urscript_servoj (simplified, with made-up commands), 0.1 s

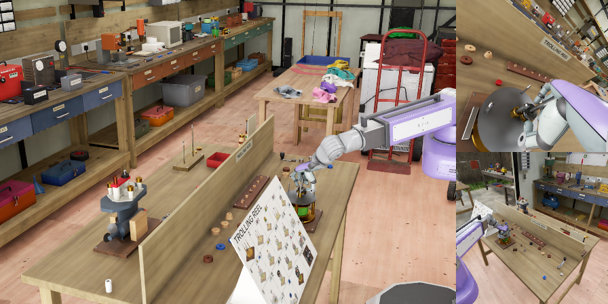R joints -42 81 65 -37 -72 81, 554 317 111, 0 0 -100, 87 -50 0, 19, tips 16 21 105, 17 75 105, 7 36 87, -9 31 78, -18 32 69. Torso joints 701. Base. Camera 218 1976 907, 33 -87 -36, -93 -36 0
servoj([-0.7314, 1.4059, 0.065, -0.6494, -1.2502, 1.4165])
rq_move(202)
set_thumb([0.016, 0.021, 0.105])
set_index([0.017, 0.075, 0.105])
set_middle([0.007, 0.036, 0.087])
set_ring([-0.009, 0.031, 0.078])
set_little([-0.018, 0.032, 0.069])
set_torso([0.701])
set_base([0.000, 0.000, 0.0000])

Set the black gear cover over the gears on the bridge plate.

servoj([-0.7301, 1.4425, 0.062, -0.6423, -1.2784, 1.3922])
rq_move(203)
set_thumb([0.016, 0.022, 0.105])
set_index([0.017, 0.074, 0.105])
set_middle([0.007, 0.037, 0.087])
set_ring([-0.008, 0.031, 0.077])
set_little([-0.018, 0.033, 0.070])
set_base([0.000, 0.000, 0.0001])
